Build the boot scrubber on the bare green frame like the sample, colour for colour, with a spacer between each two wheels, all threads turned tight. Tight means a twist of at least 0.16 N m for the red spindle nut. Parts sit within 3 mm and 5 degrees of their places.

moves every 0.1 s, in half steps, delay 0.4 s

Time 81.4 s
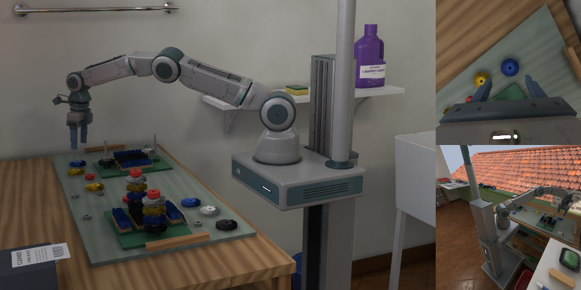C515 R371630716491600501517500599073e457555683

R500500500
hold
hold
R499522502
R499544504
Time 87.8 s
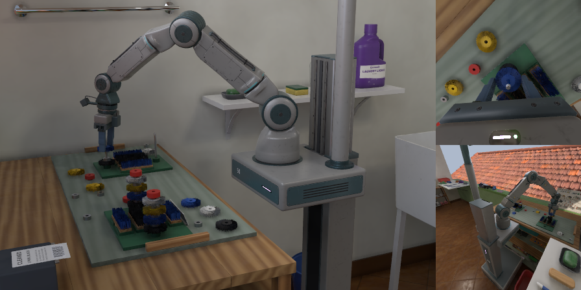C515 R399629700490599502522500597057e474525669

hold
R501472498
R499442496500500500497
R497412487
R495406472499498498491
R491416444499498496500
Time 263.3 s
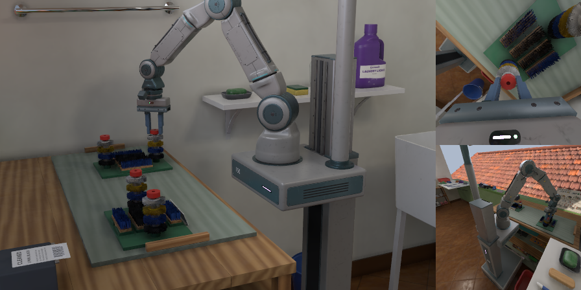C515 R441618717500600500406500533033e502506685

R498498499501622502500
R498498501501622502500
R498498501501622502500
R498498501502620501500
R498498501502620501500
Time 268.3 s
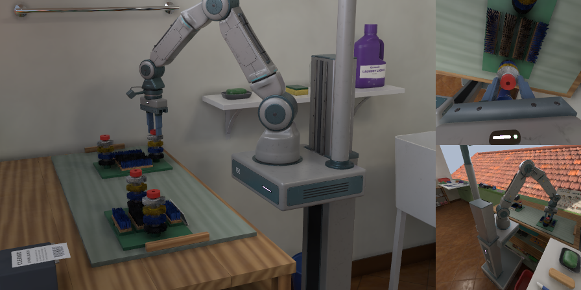C515 R441619717500600500430500571041e501506682

R500500500500432500500
R501500498500470500500
hold
hold
hold
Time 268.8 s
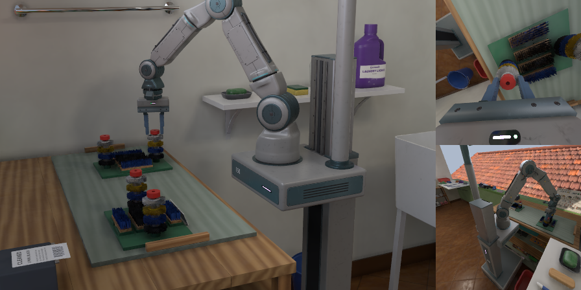C515 R441619717500600500401500484041e503506688

R500498500500502500460
hold
hold
hold
R500498500500524500500
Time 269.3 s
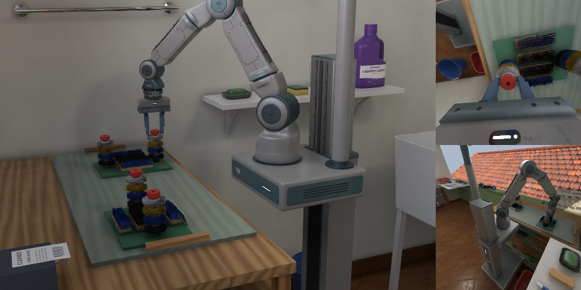C515 R441619717500600500404500471041e504505689

R500500500500568500500
R500500500500602500500
R500500500500616500500
R500498500499618502500
R500498500499618502500
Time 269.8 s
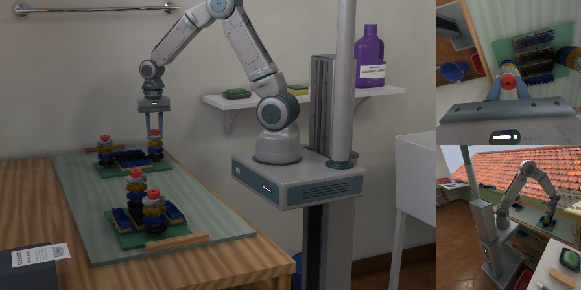C515 R441619717500600500402500482031e504505688

R500498500499618502500
R500498500499618502500
R500498500501620502500
R500498500501620502500
R500498500501618502500
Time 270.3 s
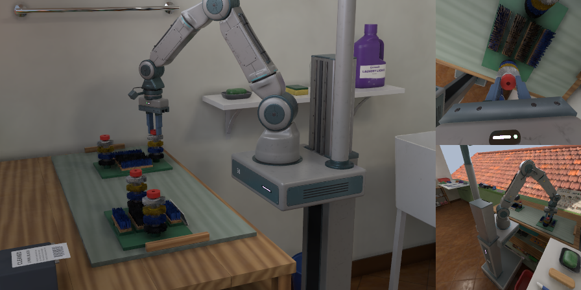C515 R441619717500600500431500573031e501506683

R499498502501618502500
R499498502501618502500
R499498502501618502500
R500498500502618501500
R500498500502618501500
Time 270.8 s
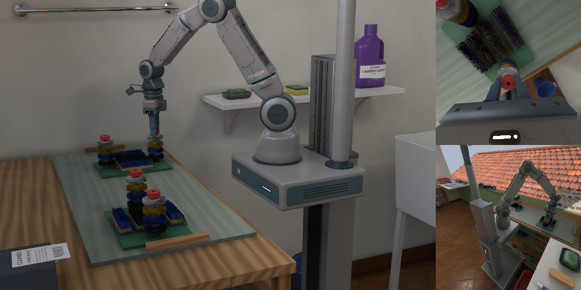C515 R441619717500600499526501596031e498506677

R500498500502618501500
R500498500502618501500
R500498500502618501500e480514459
R500498500502618501500
R500498500502594501500
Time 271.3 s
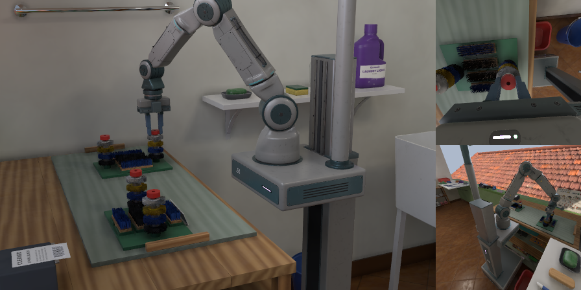C515 R441619717500600499596500528031e494508670

R500496500502552501500
hold
hold
hold
hold
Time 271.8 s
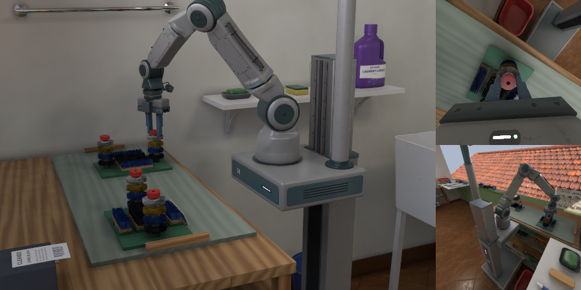C515 R441619717500600500582500442033e490511662

hold
R501496502
R501494502
hold
hold
R501494502500504500514
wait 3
R501490498
R501470498
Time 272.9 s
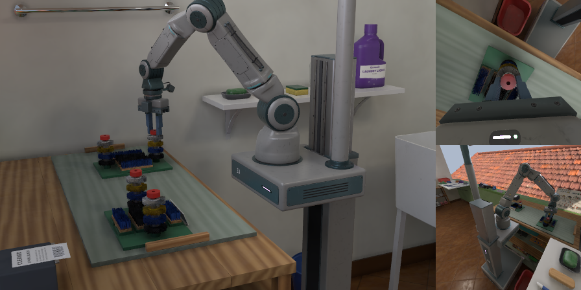C515 R441619717500600500580500440045e489512661

R505446497500500500506
R512426495
R523416492500500500521
R535420485
R540434482500500500509
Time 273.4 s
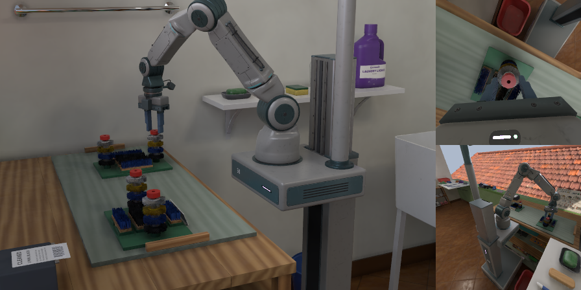C515 R441616717500600500579500439046e491510661

R534450482
R522470489
R509486496
hold
R500500500
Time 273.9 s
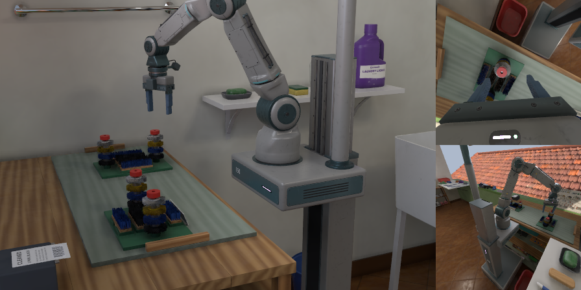C515 R447597714500600500579500439080e506502660

hold
hold
hold
R498502499
hold
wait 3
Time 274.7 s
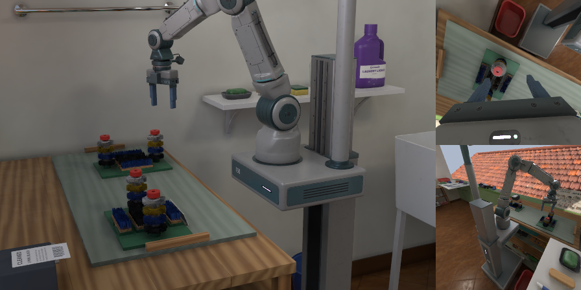C515 R450593713500600500579500439080e512500660

hold
hold
hold
hold
hold
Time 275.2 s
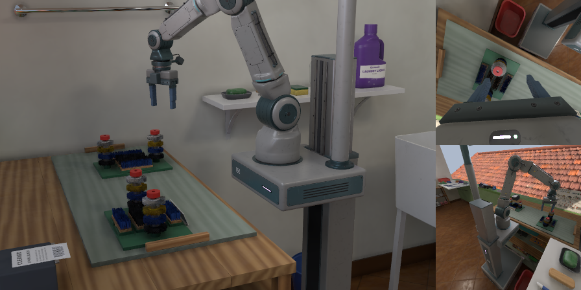C515 R450594713500600500579500439080e511500660

hold
hold
hold
hold
hold
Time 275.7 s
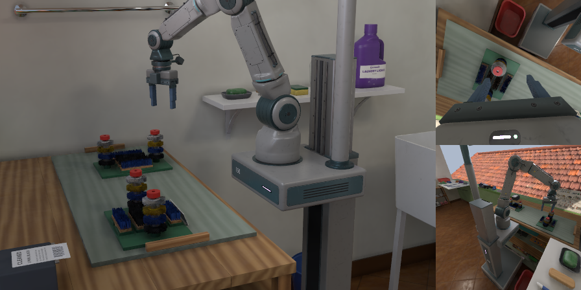C515 R450594713500600500579500439080e511500660

done
